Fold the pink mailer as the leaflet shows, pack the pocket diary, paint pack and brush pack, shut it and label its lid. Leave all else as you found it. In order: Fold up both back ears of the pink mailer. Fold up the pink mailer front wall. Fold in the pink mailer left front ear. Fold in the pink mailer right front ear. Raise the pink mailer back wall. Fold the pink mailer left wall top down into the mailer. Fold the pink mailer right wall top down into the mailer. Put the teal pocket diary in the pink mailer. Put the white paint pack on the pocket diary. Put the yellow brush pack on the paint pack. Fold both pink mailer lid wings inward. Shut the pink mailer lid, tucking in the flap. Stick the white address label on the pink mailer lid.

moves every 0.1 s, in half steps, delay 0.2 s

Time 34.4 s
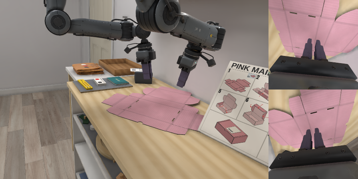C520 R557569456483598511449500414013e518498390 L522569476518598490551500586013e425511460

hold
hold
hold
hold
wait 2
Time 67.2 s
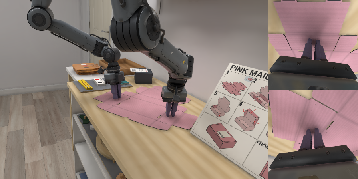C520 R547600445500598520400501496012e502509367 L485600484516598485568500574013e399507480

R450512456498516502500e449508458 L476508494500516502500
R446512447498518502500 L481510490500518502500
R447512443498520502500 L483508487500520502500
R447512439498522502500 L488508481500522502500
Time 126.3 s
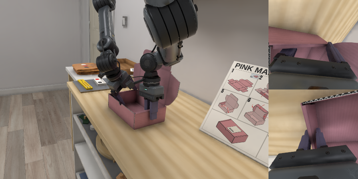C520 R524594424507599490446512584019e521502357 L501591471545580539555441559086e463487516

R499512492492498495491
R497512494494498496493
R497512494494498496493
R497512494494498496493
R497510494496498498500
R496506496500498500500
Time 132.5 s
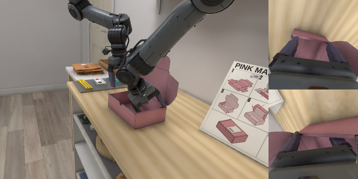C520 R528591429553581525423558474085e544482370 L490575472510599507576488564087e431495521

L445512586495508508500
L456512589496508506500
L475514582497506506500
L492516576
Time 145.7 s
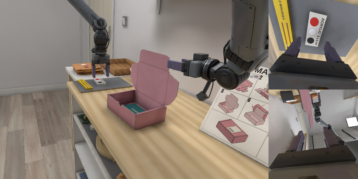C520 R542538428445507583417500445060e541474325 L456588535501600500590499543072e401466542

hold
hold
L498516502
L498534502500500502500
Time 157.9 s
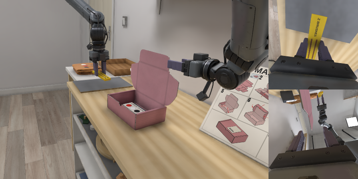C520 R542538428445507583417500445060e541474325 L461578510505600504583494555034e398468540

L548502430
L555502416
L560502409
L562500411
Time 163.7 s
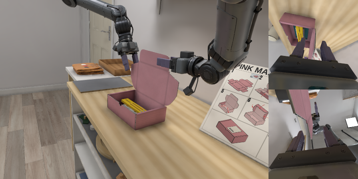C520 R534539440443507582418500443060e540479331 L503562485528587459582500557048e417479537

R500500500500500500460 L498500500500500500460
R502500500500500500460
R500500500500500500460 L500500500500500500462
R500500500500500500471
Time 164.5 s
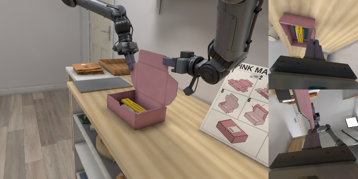C520 R534539440443507582418500443002e540479331 L503562485529587459582500557005e416479537

R494504496511498485500
R487506491525498466500e505490492
R479510486537498447500
R475514484548498432500
R475522482555498422500
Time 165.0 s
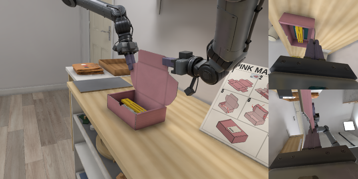C520 R533539440444507583419515444002e541478330 L503562485529587459582500557005e416479537

R477526484557498419500
R481532486557498417500
R485536491557498417500
R491538493557498417500
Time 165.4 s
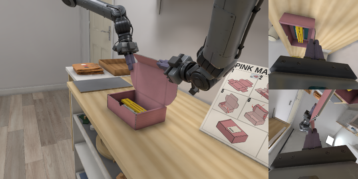C520 R528542436448504585445574462002e540477326 L503562485529587459582500557005e416479537

R496538498557498417500
R502538502555498416500
R506538504555498418500
R509532507551500424500
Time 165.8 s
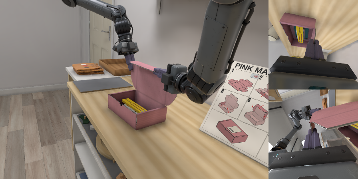C520 R526549435449499586503600503002e539481331 L503562485529587459582500557005e416479537

R511528509544500433500
R509520509532500449500
R507514507521500466500
hold
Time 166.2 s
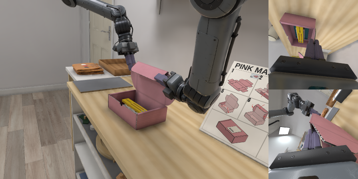C520 R528555436447494585554575539002e538486340 L503562485529587459582500557005e416479537

R498504498494500505500
R490496495477500530500
R487488491462500551500
R487480491450500568500
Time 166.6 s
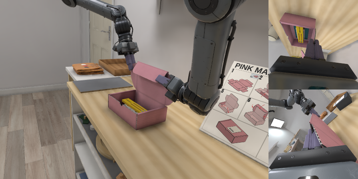C520 R529556437447494584563564544002e538487342 L503562485529587459582500557005e416479537

R487476491445498578500
R491476493448498572500
R492478495455498562500
R496486496466498547500
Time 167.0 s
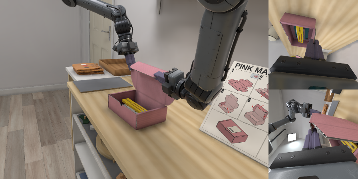C520 R527552435449497586523596517002e539482334 L503561485529587459582499557003e416478537

R498492496477498530518
R496498496489498515500
R496502496496498506500
hold
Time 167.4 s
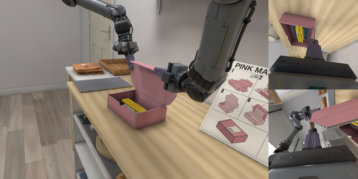C520 R527547435449501586488599492002e539480329 L503561485529587459582499557002e416478537

hold
hold
R504500496498500502500
R514496479493500507500
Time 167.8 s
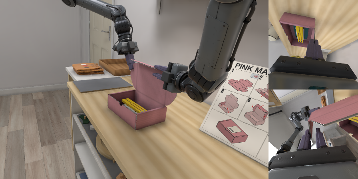C520 R526548435449501586486599491020e539480329 L503561485529587459582499557002e416478537

R527492462487500513516
R536492459472504520500
R535494467456508526500e515454463
R532496477443510529500
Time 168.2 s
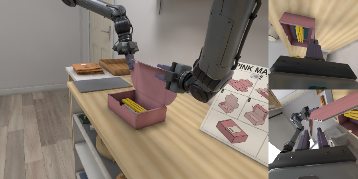C520 R529547430449503586481597485034e539477326 L503561485529587459582499557002e416479537

R530498482437510529500
R527500486433510528500
R529502488433512528500
R529504490434518524500
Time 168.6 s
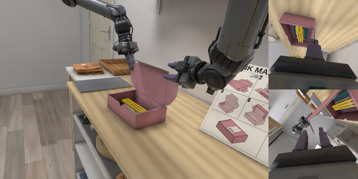C520 R536546425452526584459578452036e543467319 L503561485529587459582499557002e416479537

R525510490434524516500
R521516494435530509500
R518518498436536503500
R514520501438538501500
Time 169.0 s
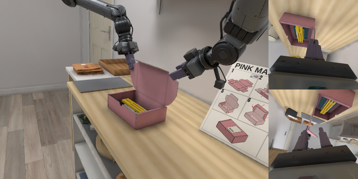C520 R543547423455557569439537430036e547460319 L503561485529587459582499557002e416479537

R508526503442534501500
R501538512462522501500e521512556
R494548520484508499500
R489546517
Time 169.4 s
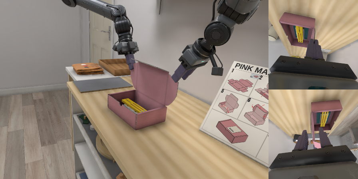C520 R545552423469583546420504440036e551459326 L503561485529587459582499557002e416479537

R487534513498500500464
R493518507
hold
hold
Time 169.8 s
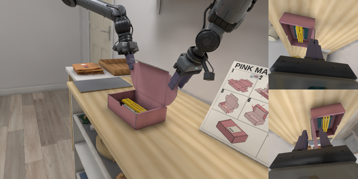C520 R544561426471587541418500443036e552464334 L503561485529587459582499557002e416479537

hold
hold
hold
hold
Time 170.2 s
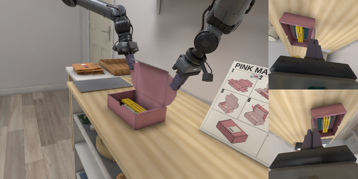C520 R543562427472587541418500443006e552464334 L503561485529587459582499557002e416479537

R494500496500520500500 L492504495500480502500
R489502493502540500500 L487506489498462502500
R481504490502546500500 L483508485500454500500e458498494
R481504492502546500500 L483508485500454500500e461502491
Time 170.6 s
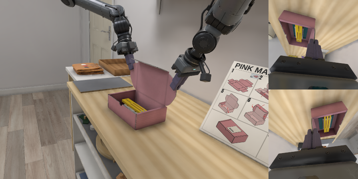C520 R543562426476587543413500451005e551465333 L503561485533587462576500565002e414479537

R480504494502546500500 L485508485498452500500
R478504496502546498500 L487508485498452500500
R478504498502548498500 L489508483498454500500
R478504500502548498500 L492508481498454500500
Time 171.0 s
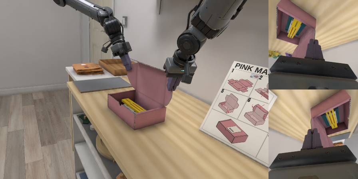C520 R540562425493586551401501484005e545467323 L500561481546586477549498587002e405479535

R478504502502546498500e479520492 L494508481498454498500
R478506504504544498500e480524498 L494508479498454498500
R477506508506544497500 L496510480498454496500
R475506508506546497500 L496510480498454496500
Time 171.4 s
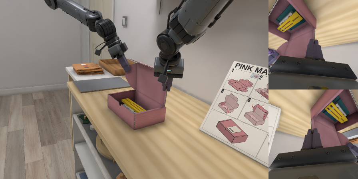C520 R536562424513585551402503520005e540470318 L498562478553585495516496599002e398483528

R477506508506546497500 L496510478499454494500
R479506508508544495500 L496510476499454494500
R479506508511544493500 L496512474499456492500
R477508506513544491500 L496512474499458488500
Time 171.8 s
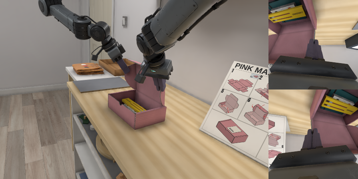C520 R531563425532582547415503553005e534478319 L497562474557581515480496598002e396493516

R475510506517540487500e442572549 L494516473501460484500
R476514502519536484500e425574550 L492518473504464480500e495530399
R474520496524528478500e418564541 L488522475508474475500e472514401
R473524492527518470500e408554524 L480528476515484469500e463504411
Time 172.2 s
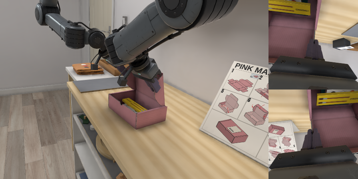C520 R527565426551574543436500577005e524491326 L496564470559572536449498586002e400505496

R473528486525508464500e401542508 L478532480519494467500e468498423
R475532484525502462500e405530504 L477534484523500468500e478496428
R481534486525500464500e409526512 L479534486523502468500e493496423
R483532490523498466500e412524523 L483532489521500470500e507500422
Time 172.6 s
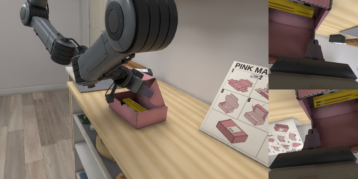C520 R521570424571551548445498583002e505503331 L492570465570550551441501581002e394506476

R489520493514498479500e442514517 L489520491511500483500e510500449
Re477506508 L496508496502500496500e502500482
Le498500498
R500500502 L500500500
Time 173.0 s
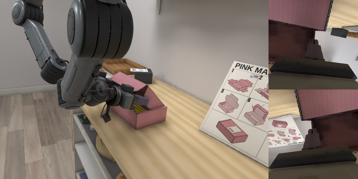C520 R519575421579530554444499583002e488507335 L489575463578529555442501581002e394506461

hold
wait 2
R500500502502500498524
hold
hold
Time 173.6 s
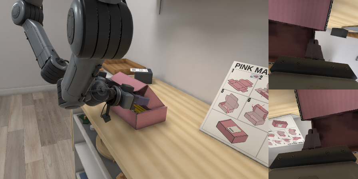C520 R519575422579530554444499583002e488507334 L489575463578529555442501581002e394506461

hold
hold
hold
R491496493
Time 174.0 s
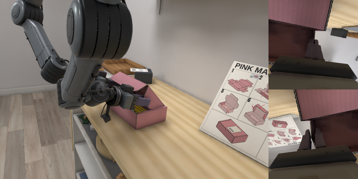C520 R519575422579529554444498583025e488507335 L489575463578530555442501581002e394506461

R475490482e478494480
R457482468e457488460
R441472457e442480447
R445468457491490507500e467462419
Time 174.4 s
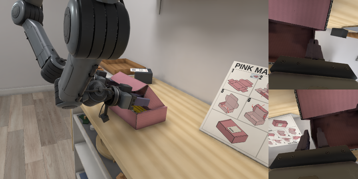C520 R516574420579529554444498583026e486507333 L489575463578530555442501581002e394506461

R463466467480468520500e529440392
R482466476473454530500 L502502498
R489464485469450533500
R492466497469446530540
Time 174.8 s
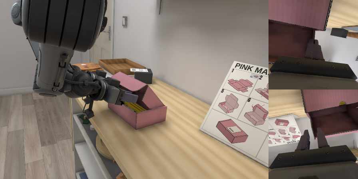C520 R505568412570539560435500576026e481499316 L489575463578530555442501582002e394506461

R494468505470442520540
R499472516473440510540
R500478526474438502540
R503480532476436498540
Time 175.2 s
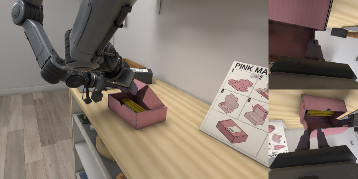C520 R503560411533565568411498546026e505481301 L489575463578529555442501581002e394506461

R505480537476434496531
R509484537476434496500
R507488539476434496500
R508494543474440502500e583524609
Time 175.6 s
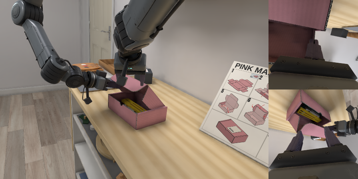C520 R503555418502577564400503499073e521474303 L489575463578529555442501581002e394506461

R510500551469450511500e582530644
R511504555462456517500e574526669
R507512557458456521500
R505520555460460523500e546498693 L500502500500500500524
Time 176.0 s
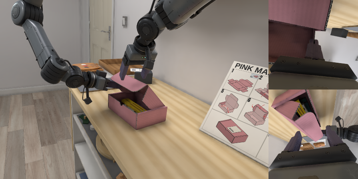C520 R504553428476587544410497456075e538479325 L489575463578529555442501581002e394506461

R502528542473474514500e528484639
R502536524488488501500e513486577
R499538508
R500532502500502496500 L496498496
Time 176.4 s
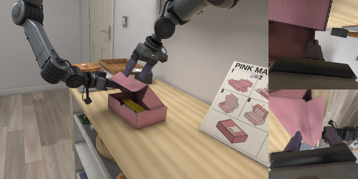C520 R504558439456589512427472437075e547479361 L489575463578529555442501581002e394506461

R500518500 L483490489e481490488
L468486477e468484479
L458484470e466482479
R500504498500500500500 L458484472500500500474e465482481
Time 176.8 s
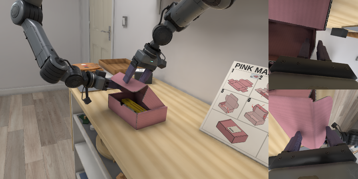C520 R504564440457590510427473437075e547480364 L488574462578529555442501581026e392505460

L465492491e473484492
R498502498 L475506508496500504500
L494522520486500521500
L510534519477502536500
